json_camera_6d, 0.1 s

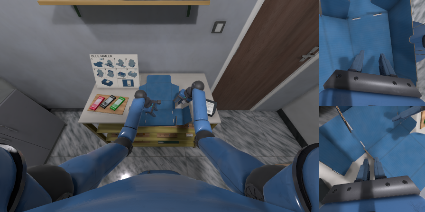R 144 -34 888, -41 37 83, -84 -51 -18, 17. L -33 52 891, 38 52 76, -29 85 -44, 44. Base. Head 0 55. Camera 1628, 0 -57 -82
{"right": {"position": [0.144, -0.034, 0.888], "rotation": [-0.362, 0.773, -0.521, -0.838, -0.515, -0.181], "gripper": 0.017}, "left": {"position": [-0.033, 0.052, 0.891], "rotation": [0.878, 0.057, -0.476, -0.292, 0.850, -0.438], "gripper": 0.044}, "base": [0.000, 0.000, 0.000], "head": [0.000, 0.960]}

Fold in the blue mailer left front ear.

{"right": {"position": [0.130, -0.028, 0.882], "rotation": [-0.479, 0.669, -0.568, -0.775, -0.626, -0.083], "gripper": 0.030}, "left": {"position": [-0.050, 0.061, 0.868], "rotation": [0.832, 0.202, -0.517, -0.425, 0.831, -0.358], "gripper": 0.038}, "base": [0.000, 0.000, 0.000], "head": [0.001, 0.960]}
